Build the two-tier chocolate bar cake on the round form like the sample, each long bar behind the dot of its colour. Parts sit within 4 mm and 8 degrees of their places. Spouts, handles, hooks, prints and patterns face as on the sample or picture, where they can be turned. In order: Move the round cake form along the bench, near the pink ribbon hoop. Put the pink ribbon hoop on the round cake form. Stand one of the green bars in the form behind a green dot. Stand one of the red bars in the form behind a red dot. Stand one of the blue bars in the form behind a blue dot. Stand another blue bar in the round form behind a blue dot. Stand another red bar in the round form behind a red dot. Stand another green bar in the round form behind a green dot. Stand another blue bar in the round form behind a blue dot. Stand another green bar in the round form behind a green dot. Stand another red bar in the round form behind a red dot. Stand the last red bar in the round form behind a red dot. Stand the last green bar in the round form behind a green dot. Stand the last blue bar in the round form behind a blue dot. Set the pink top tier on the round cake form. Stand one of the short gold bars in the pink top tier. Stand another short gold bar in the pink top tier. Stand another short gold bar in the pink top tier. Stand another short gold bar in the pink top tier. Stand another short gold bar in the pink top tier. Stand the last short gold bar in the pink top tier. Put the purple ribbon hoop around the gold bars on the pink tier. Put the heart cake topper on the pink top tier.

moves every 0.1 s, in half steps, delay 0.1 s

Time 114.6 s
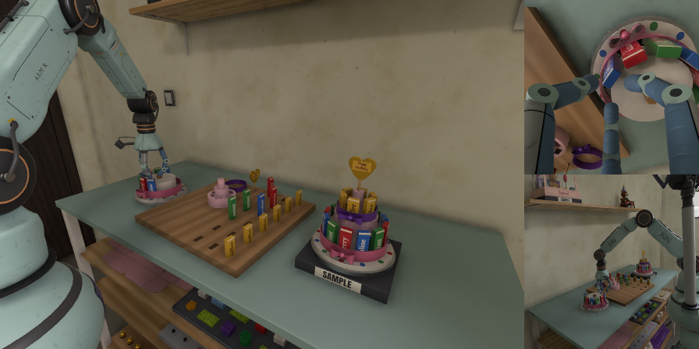C520 R402578473499600498499502600033t500476647i521512647m479512647e399465402

R595478472500470500500
R615492465500464500500
R625498461502460500500
R629500459502458500500
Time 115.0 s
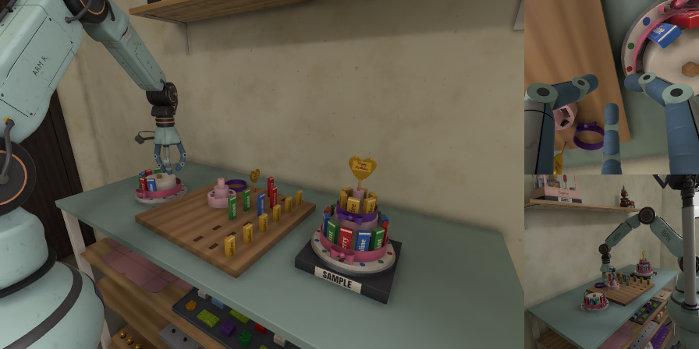C520 R422575467499600499477501597034t500475647i522512647m478513647e406463398

R629500459500458500500
R629500459500458498500
R627500461500458498500
R627502461500458498500
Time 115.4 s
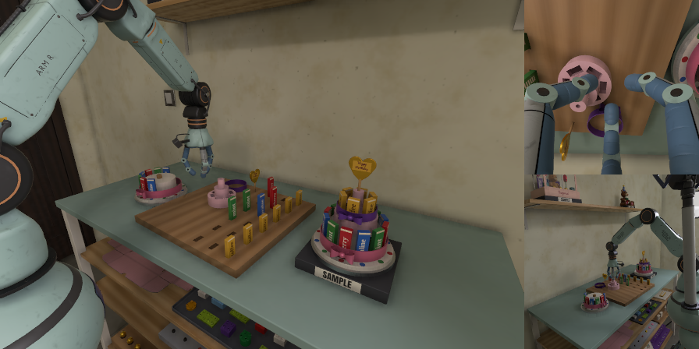C520 R451575458499600500448500585034t500475647i522512647m478513647e418463394

R627502461502460498500
R615506463502464498500
R597510470500468498500
R570514478500476498500
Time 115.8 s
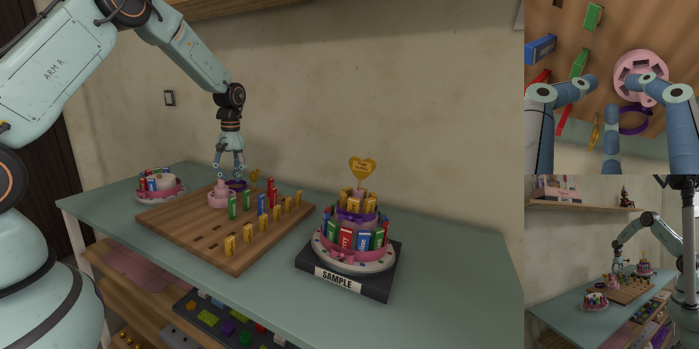C520 R477576449499600500426499567034t500475647i522512647m478513647e430467391

R542514487500486498500
R518508494500494498500
R504502500
hold
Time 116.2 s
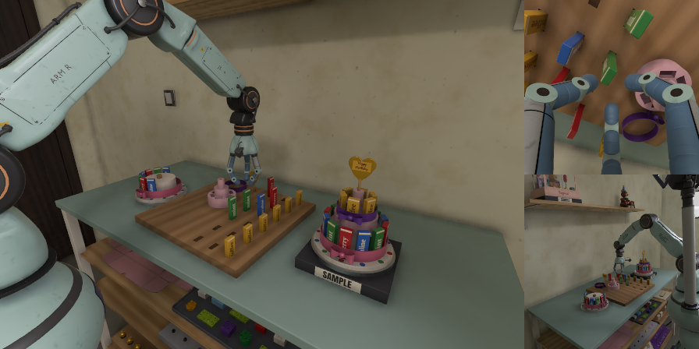C520 R486578447500600500419500559034t500475647i522512647m478513647e436470391

R500500500500500500500
R500500500
hold
R500502500
R500508500500498500500
R500518500t500501500i498499500m501499500
R498532498500496500500t500505498i494497498m506497498
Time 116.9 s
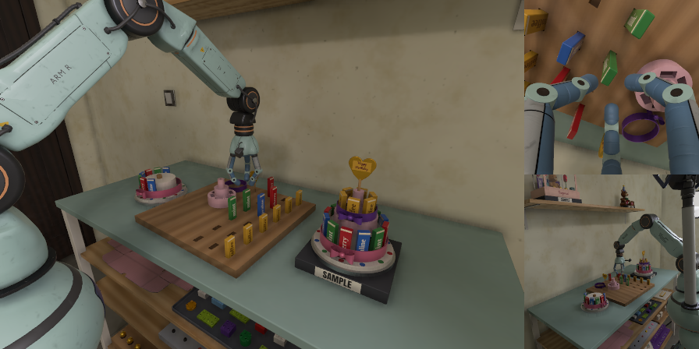C520 R486579447500600500419500559034t500475647i522512647m478513647e436471391

R498542498500496500500t500501500i499499500m501500500
R500536500t500505499i494497498m506497498
R500524500t500503501i497498501m502498501
R500512500t500504501m503498501
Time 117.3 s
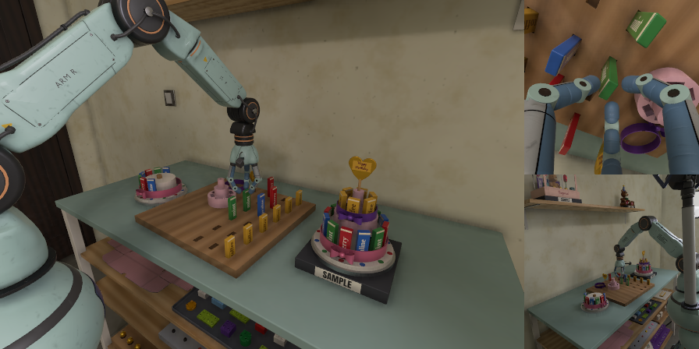C520 R485587447500600500418500557024t500479646i517510646m483510645e438474394

Rt500504501i497498501m502499501
Rt500505500i495498500m504498500
Rt500506500i495497500m505497500
Rt500502499i498499499m501499499
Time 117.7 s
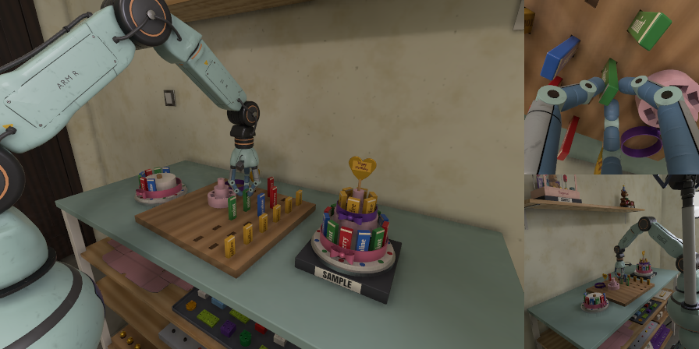C520 R485588447500600500418500557017t500483647i513508647m485509647e439474394

Rt500509495i490493493m510494494
Rt500517490i481487486m520488487
R500498500t500522487i477484482m525485482
R500484500t500522487i483484486m517486487
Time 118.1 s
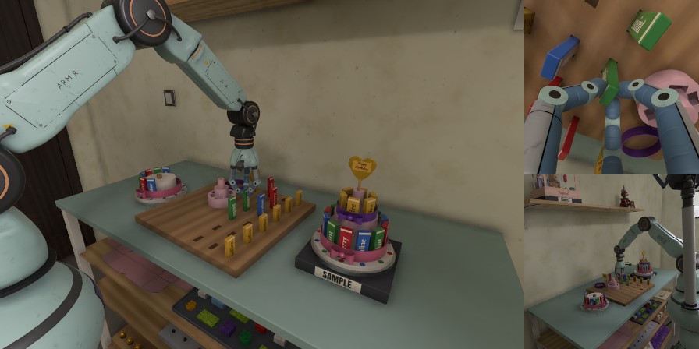C520 R485588447500600500418500557007t500485646i506507644m493507643e439474394

R498462502t500520489i488486490m510488491
R488424508500508500500t500515492i493488494m505490495
R476394517500520500500i493487494m505489495
R453388535500540500500t500518491i492486493m506488494
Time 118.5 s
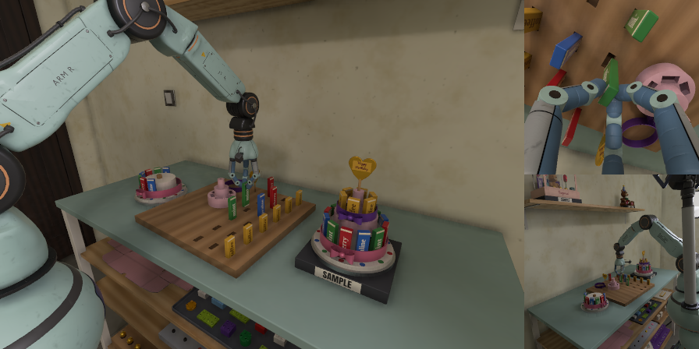C520 R484576448500600500421500561007t500485646i506507644m494507643e433468390

R429406554498560502500t500521489i490485491m509487492
R411446566498576502500t500523487i488483489m511486490
R402478574498586502500t500524485i487483487m512485489
R396496578498590502500t500523486
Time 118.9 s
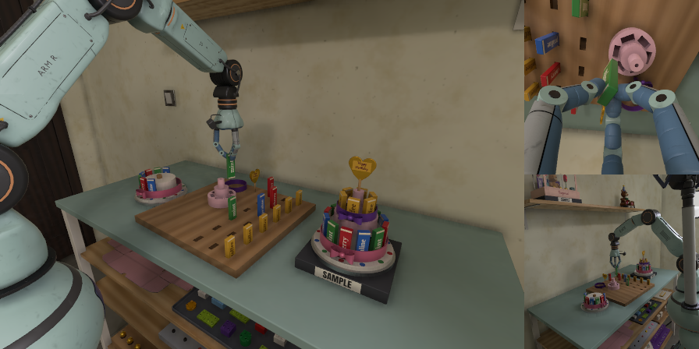C520 R467559460500600500459500591006t500484647i506506644m493506643e423464393

R398502576498588502500i488482488m511485490
R396502578500590500500
R396500578500592500500
R396500578498592500500i489482488m510485490
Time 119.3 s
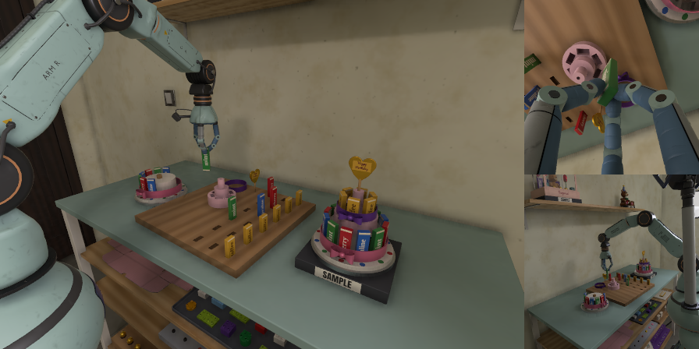C520 R447559475499600499516501599006t500484646i506506644m493506643e417467399

R398504576498590502500
R406514572500582502500i490482489m509485491
R419522562500572500500
R441528543500554500500
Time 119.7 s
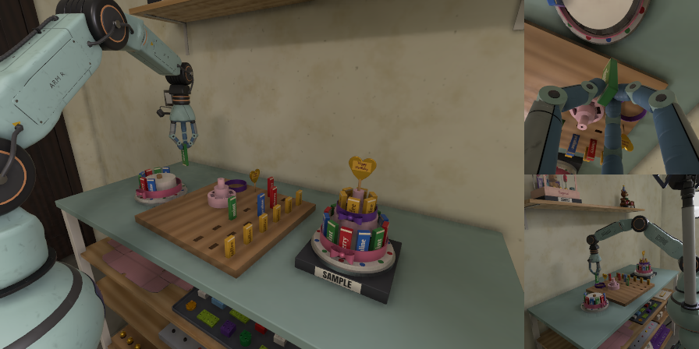C520 R422560493498600498578503563006t500484646i506506644m493506643e407478412

R467526525500532500500t500524486i491481490m508484492
R484516510t500522488i495482492m504486494
R496504504502504500500t500518490i498486495m500488497
hold
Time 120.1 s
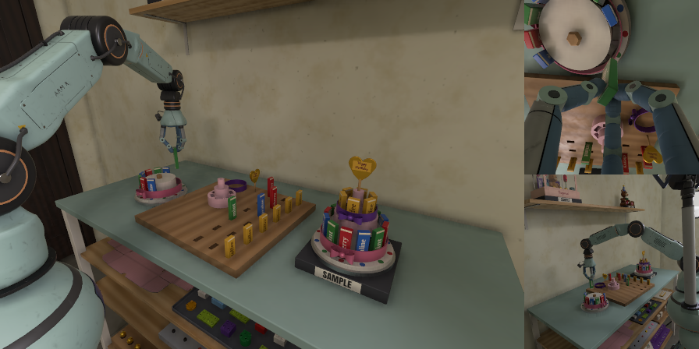C520 R415565498498600498589503546006t500484647i506506644m493506643e405481415

Rt500519490i498486495
Rt500521488
hold
R500502500
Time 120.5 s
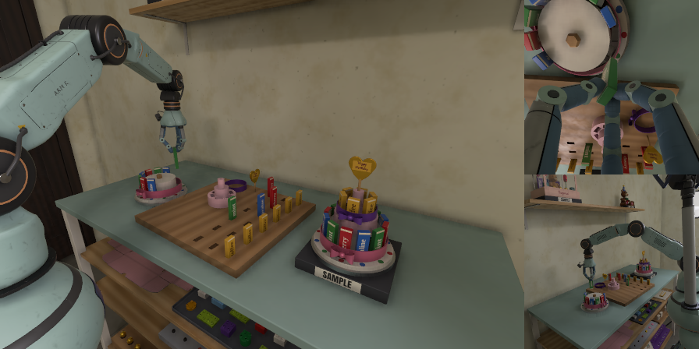C520 R415565498498600499589502545007t500483647i506506644m493505644e405481415

R500506498498500500500
R500516498498498500500
R500542500498498500500
R500568498498498500500
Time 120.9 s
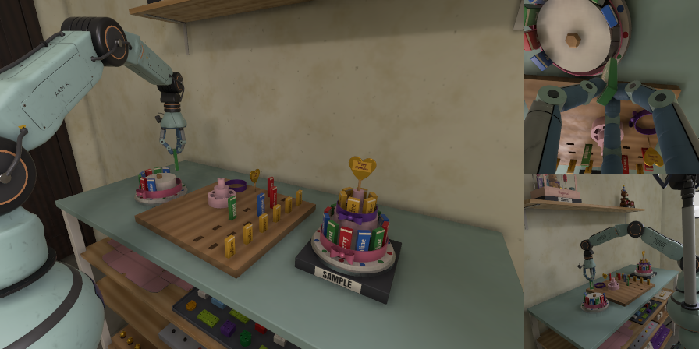C520 R415570498498600498589503546007t500483647i506506644m493505644e405483416

R500576500
R500572500
R500554500
R500534498
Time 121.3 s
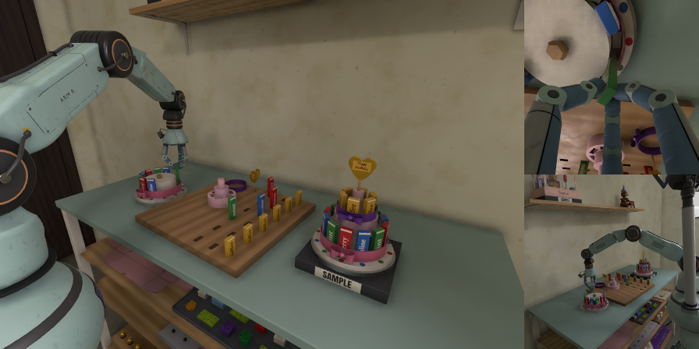C520 R415584498498600497589503546007t500483647i506506644m493505644e405488419

R500522498
R500516500
hold
hold
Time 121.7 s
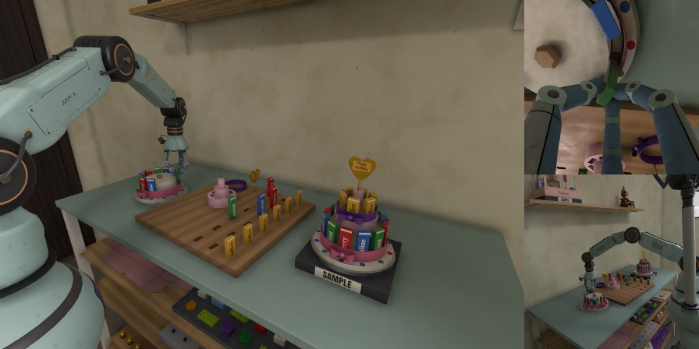C520 R415588498498600497589503546007t500483647i506506644m493505644e406490420

Rt500520489
hold
R500500500t500516492i496494497m502495498
Rt500505498i500497499m500497499
Rt500499500i501500500m499500500
Rt500497500i503501500m497501500
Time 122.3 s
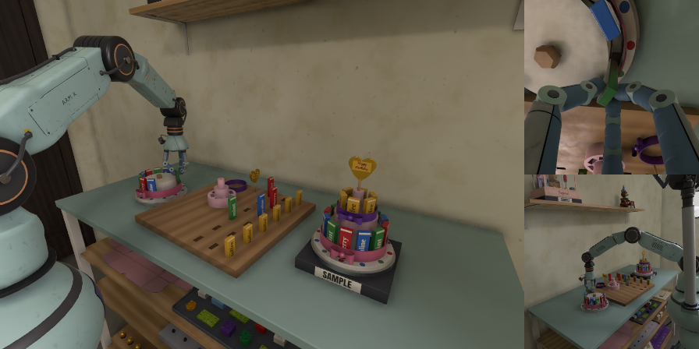C520 R415588498498600497589503546008t500483647i506507644m493506644e406490420

Rt500495499i505502500m495502500
Rt500494499i512505501m490504501
Ri511504502m491504502
Rt500499500m493503502
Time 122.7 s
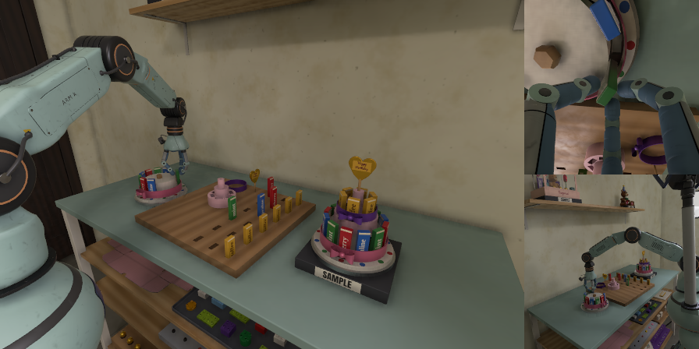C520 R415588498498600497589503546023t500476646i514510645m486509644e406490420

R500498500
R500486500
R504470498500498500500t500499501i503501501m497501501
R518448496500488500500
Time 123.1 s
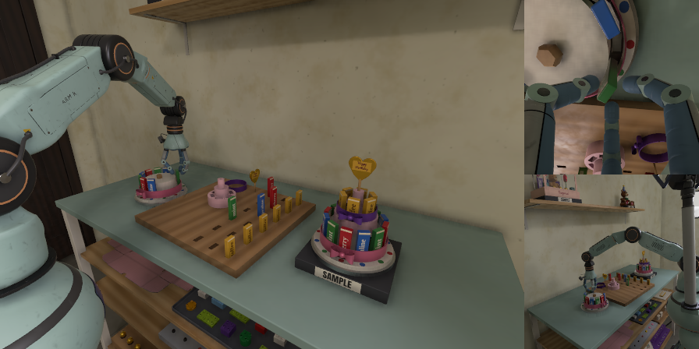C520 R415585498498600498588503547030t500476646i520512646m480511646e406488420

R538438489500474500500t500499500
R572452482502456500500m499501500
R599478474502438500500
R617496469502426500500
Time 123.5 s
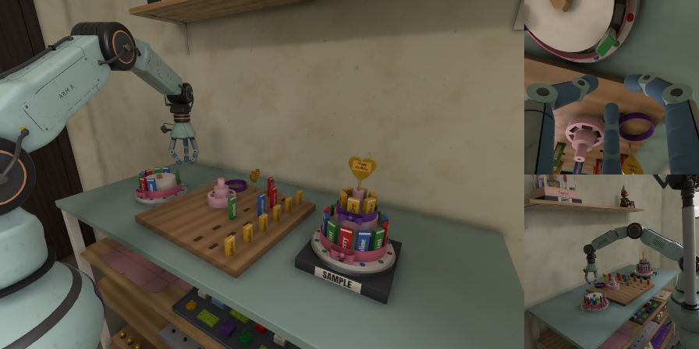C520 R430575494499600498569502572034t500475647i521512647m479512647e412483415

R629500467502416500500
R635500467504412500500
R635500467504414498500
R633500465502414498500
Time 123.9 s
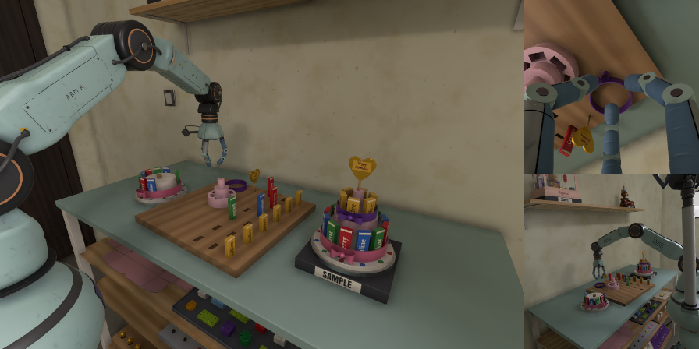C520 R459575487500600500512500599034t500475647i521512647m478513647e425485411

R629500465502414498500
R631500467502414496500
R631502467502414496500
R619508469502422496500
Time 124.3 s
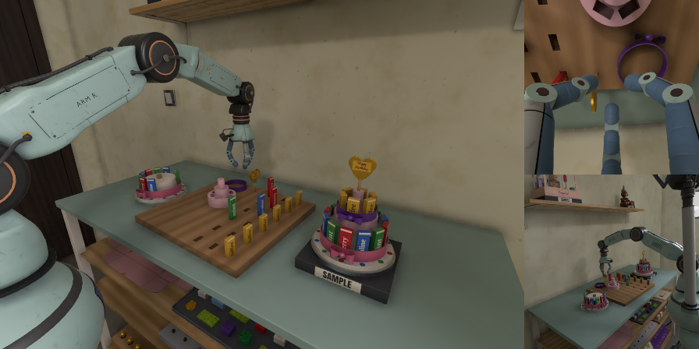C520 R488575479501600502449499586034t500475647i521512647m478513647e440494408

R605512474502432496500
R574512482500450496500
R544512489500470498500
R520508496500486498500
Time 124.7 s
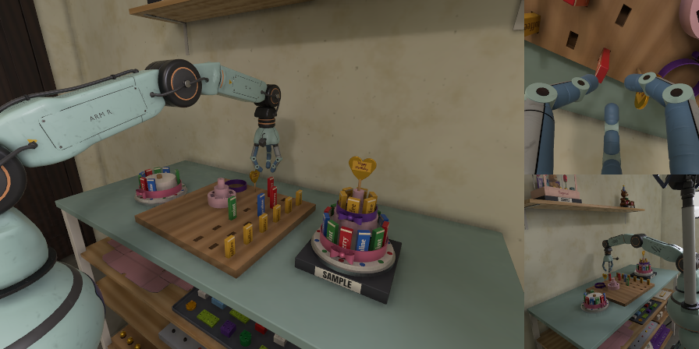C520 R505577475501600503422499562034t500475647i521512647m478513647e448504407

hold
hold
R498508500500498500500
R500520498500496500500i499500500
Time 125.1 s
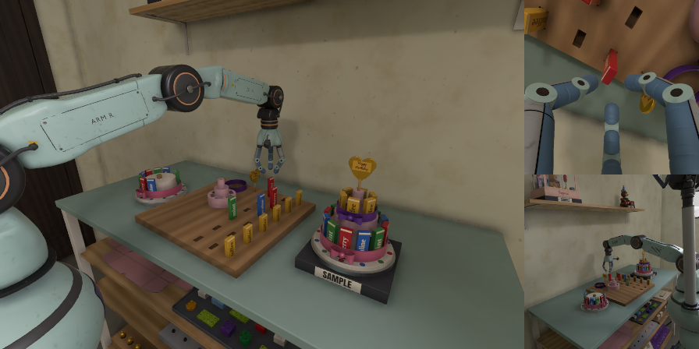C520 R506578475502600503419500559034t500475647i521512647m478513647e449507407

R500534498500496500500t500504499i494497498m505497498
R500542498500494500500t500502500i498499500m502499500
R498536500t500505498i494496497m506496497
R500522500t500503501i497498501m502499501
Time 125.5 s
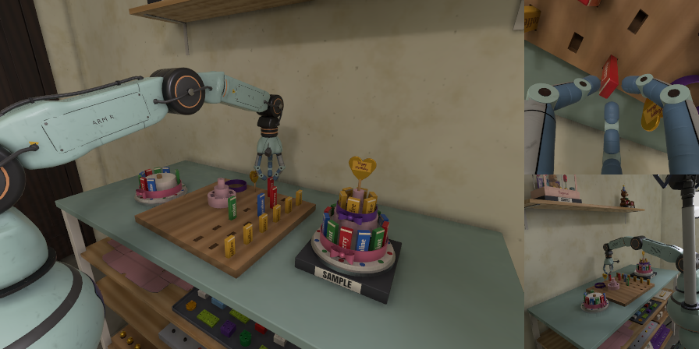C520 R506586475502600503417500556027t500478646i518510646m482511646e450509408

R500512500t500503501m502499501
Rt500503501i498499501m501499501
Rt500505500i496498500m503498500
Rt500505500i495497500m504498500
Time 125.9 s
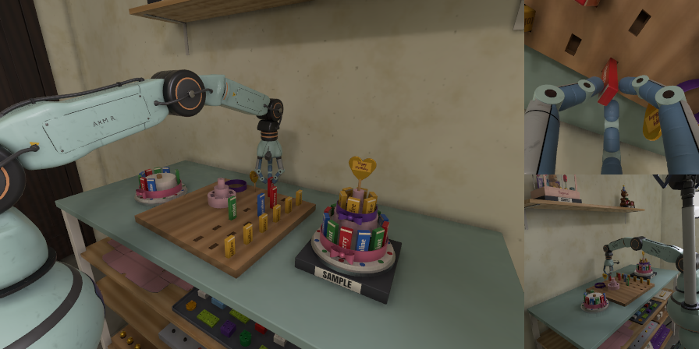C520 R506588475502600503417500556019t500482647i514508647m484509646e450509408

Rt500501500i498499500
Rt500505497i494496496m505497497
Rt500514493i485490490m514491491
Rt500521488i478486483m522486484
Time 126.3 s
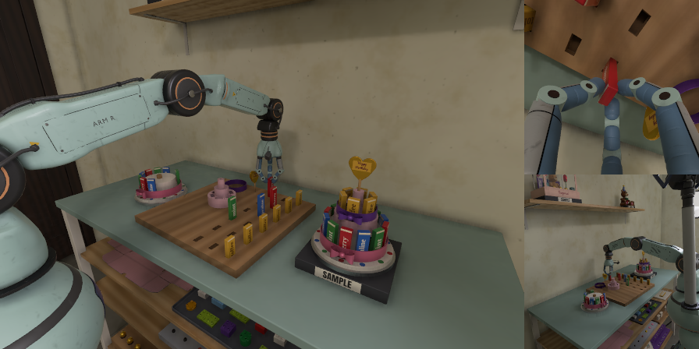C520 R506588475502600503417500556011t500484646i509507645m489508644e450509408

Rt500522488i481485485m519486486
R500496500t500523487i486485488m514487489
R500484500m513487490
R498464502t500521488i487484489m512486490
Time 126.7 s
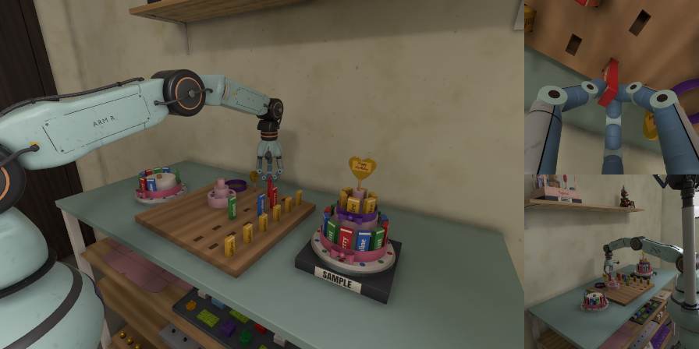C520 R506586475502600503417500556006t500485646i505507643m493507643e450509408

R488424504500504500500
R474390509500512500500
R448386515500524500500t500522488i488483489m512485490
R421406524498536502500
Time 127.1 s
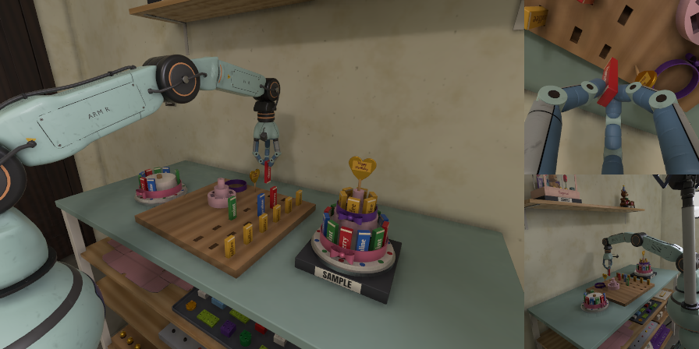C520 R500566477502600503423500564006t500484646i505507643m493506643e445498407

R395446534498548502500
R381482539498556502500t500523487i489483488m510485490
R373496541498558502500
R371498541498560500500i490482489
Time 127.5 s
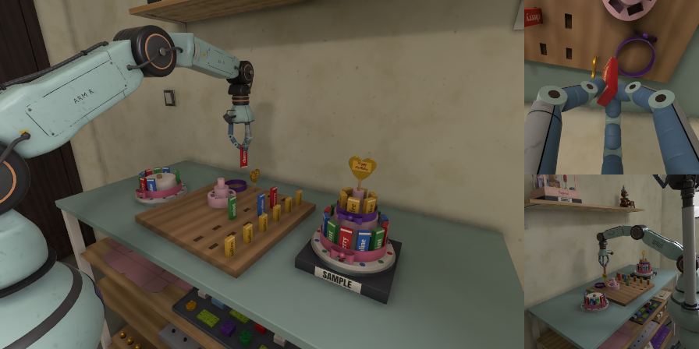C520 R478559483502600501449500586006t500484646i505506644m493506643e435488408

R371500541498560500500
R373500539498560502500t500523486i491482489m509485491
R371500541498560502500
R373500541498560500500
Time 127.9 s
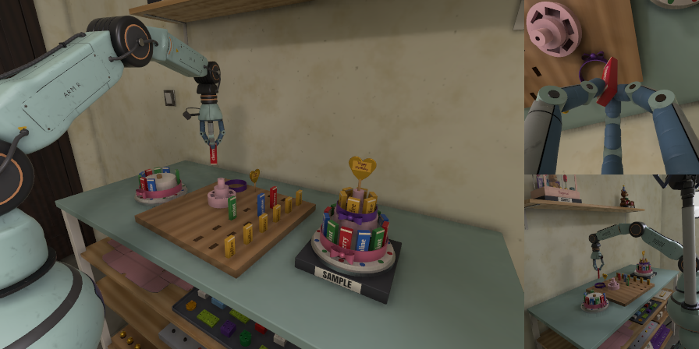C520 R450559492502600499492501600006t500484646i505506644m493506643e421482411

R371500541498562500500t500524486i492482490m508485492
R377502539498558500500
R389512536498552498500
R409524530498544498500i493481490m507485492
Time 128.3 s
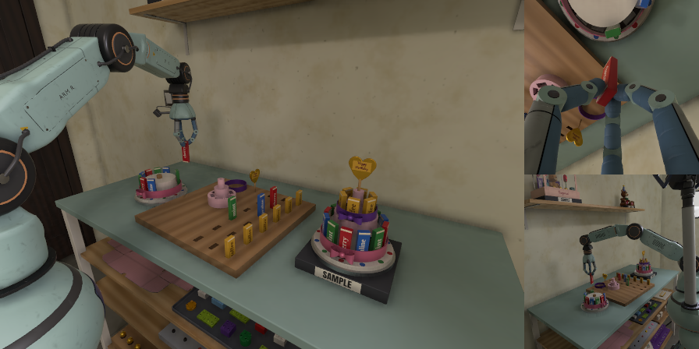C520 R419560501502600496540503591006t500484646i505506644m493506643e405486418

R436528521500532500500
R464524513502518502500t500524485i494481490m506485492
R484516504
R496506500500502500500t500525485i494481491m505484493
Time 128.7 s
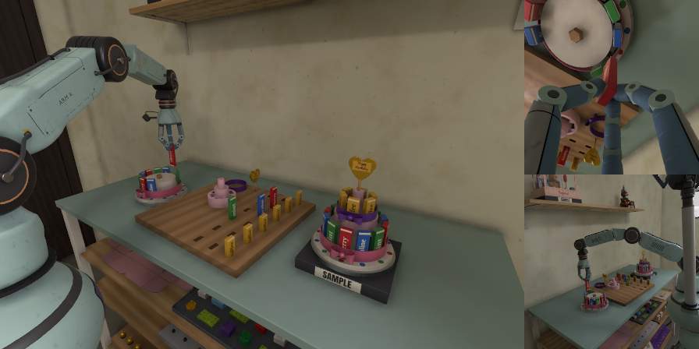C520 R409565504501600496555503584006t500484646i505506644m493506643e401490421

hold
hold
hold
R500504500500498500500
R498516502500496498500
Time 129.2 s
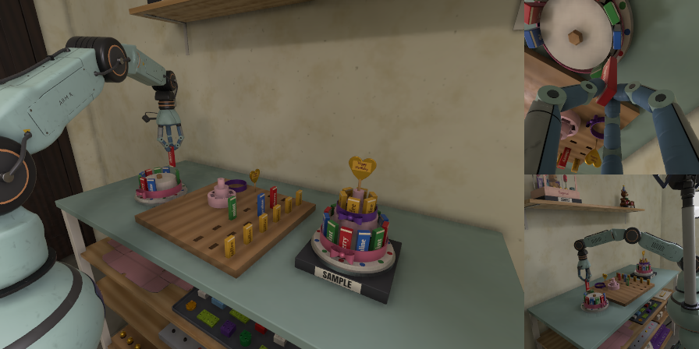C520 R409565504501600496555503584006t500484646i505505644m493505643e401491421

R498544502502496496500
R498568502502496496500
R498576500
R498572500i495482492m504484493
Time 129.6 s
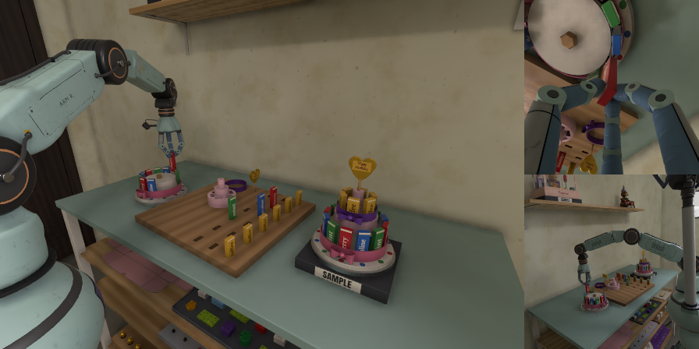C520 R409574505504600496553501585006t500484646i505505644m493505643e400492422

R500554500
R500536498
R500522500
R500514500
